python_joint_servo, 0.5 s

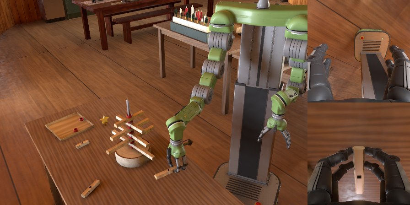R joints 3 35 11 47 142 115 81, 630 -227 66, 0 0 -100, 54 84 0, 19, tips 18 -17 146, 18 18 145, -18 18 145, -18 -18 145. L joints -8 -51 39 119 128 138 -134, 252 173 90, 0 0 -100, 0 -100 0, 126, tips 18 74 147, 18 -74 147, -18 -74 147, -18 74 147. Torso joints 736. Base. Camera 1758 305 1131, -76 -43 -48, -47 88 -6
right.servo_j([0.055, 0.609, 0.199, 0.828, 2.483, 2.002, 1.420])
right.gripper.move(0.019)
right.move_thumb(0.018, -0.017, 0.146)
right.move_index(0.018, 0.018, 0.145)
right.move_middle(-0.018, 0.018, 0.145)
right.move_ring(-0.018, -0.018, 0.145)
left.servo_j([-0.145, -0.888, 0.682, 2.084, 2.232, 2.400, -2.336])
left.gripper.move(0.126)
left.move_thumb(0.018, 0.074, 0.147)
left.move_index(0.018, -0.074, 0.147)
left.move_middle(-0.018, -0.074, 0.147)
left.move_ring(-0.018, 0.074, 0.147)
torso.move(0.736)
base.move(0.000, 0.000, 0.000)

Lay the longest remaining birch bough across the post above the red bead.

right.servo_j([0.154, 0.766, 0.255, 0.755, 2.353, 2.220, 1.575])
right.gripper.move(0.005)
right.move_thumb(0.018, 0.003, 0.136)
right.move_index(0.018, -0.014, 0.129)
right.move_middle(-0.018, -0.012, 0.130)
right.move_ring(-0.018, 0.013, 0.130)
left.servo_j([-0.146, -0.889, 0.681, 2.086, 2.232, 2.399, -2.334])
